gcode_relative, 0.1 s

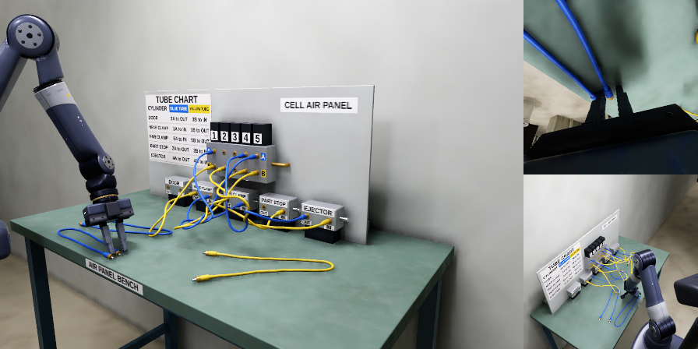R 334 -286 15, -8 -44 -89, 98 -18 0, 22. Base. Camera -157 -1149 390, 77 61 -20, 62 -78 -1

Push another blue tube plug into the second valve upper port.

G91 G1 X-0.1 Y0.2 Z-0.8 A-0.2 B-0.1 C-0.4 S0.0
